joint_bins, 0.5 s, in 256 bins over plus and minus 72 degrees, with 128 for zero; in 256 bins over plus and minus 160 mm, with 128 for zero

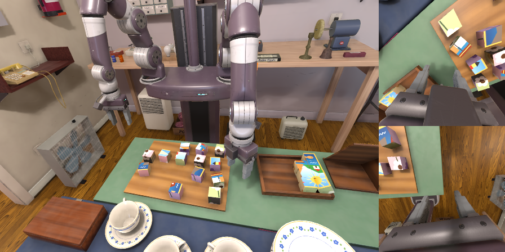R joints 20 16 15 137 0 12 154, 290 -273 901, 0 0 -100, 10 -99 0, 60. L joints 6 35 21 99 -2 25 -50, 448 232 849, 0 1 -100, -71 -71 -1, 60. Torso joints 690. Base. Camera 894 202 1357, -78 -22 -59, -20 98 -9

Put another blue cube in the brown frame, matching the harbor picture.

128 128 128 128 128 128 128 162 101 141 121 108 128 141 109 132 128 128 128 128
